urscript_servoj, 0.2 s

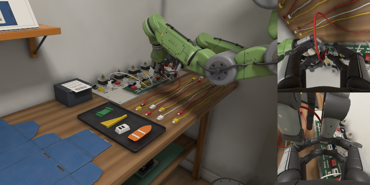R joints -4 -34 70 64 71 -80 18, 532 8 87, 44 72 -54, 86 -16 49, 11, tips 18 -13 130, 18 13 130, -18 5 130, -18 -7 130. L joints -4 -22 75 61 78 -126 -50, 501 30 114, 13 -55 -82, 37 80 -48, 48, tips 19 32 146, 18 -33 147, -18 -22 147, -18 18 147. Torso joints 647. Base. Camera -28 831 416, 60 -69 -41, -75 -66 1
servoj([-0.0704, -0.5902, 1.2300, 1.1202, 1.2398, -1.4016, 0.3069]) # right
rq_move(233) # right
set_thumb([0.018, -0.013, 0.130]) # right
set_index([0.018, 0.013, 0.130]) # right
set_middle([-0.018, 0.005, 0.130]) # right
set_ring([-0.018, -0.007, 0.130]) # right
servoj([-0.0737, -0.3782, 1.3171, 1.0627, 1.3551, -2.1929, -0.8809]) # left
rq_move(157) # left
set_thumb([0.019, 0.032, 0.146]) # left
set_index([0.018, -0.033, 0.147]) # left
set_middle([-0.018, -0.022, 0.147]) # left
set_ring([-0.018, 0.018, 0.147]) # left
set_torso([0.647])
set_base([0.000, 0.000, 0.0000])

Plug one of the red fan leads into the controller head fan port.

rq_move(255) # right
set_thumb([0.018, -0.010, 0.129]) # right
set_index([0.018, 0.008, 0.127]) # right
set_middle([-0.018, 0.001, 0.127]) # right
set_ring([-0.018, -0.002, 0.127]) # right
set_thumb([0.019, 0.031, 0.146]) # left
set_ring([-0.018, 0.018, 0.146]) # left
set_base([0.000, 0.000, 0.0004])
